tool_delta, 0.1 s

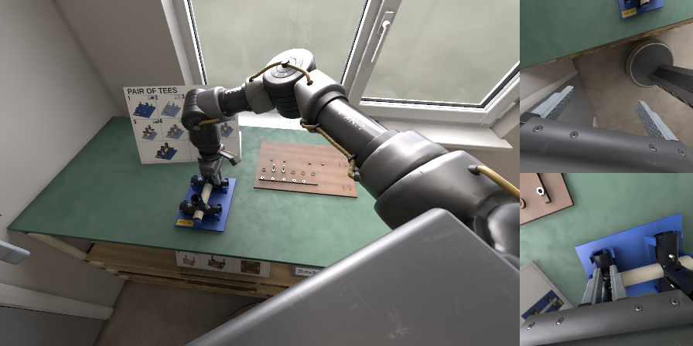R -149 577 447, 0 100 0, -19 0 -98, 15. L -420 321 135, 0 100 0, 82 0 -57, 110. Base. Camera 654, 0 77 63, 100 0 0

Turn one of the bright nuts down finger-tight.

R499497500500500441495 L500500500 B500500500
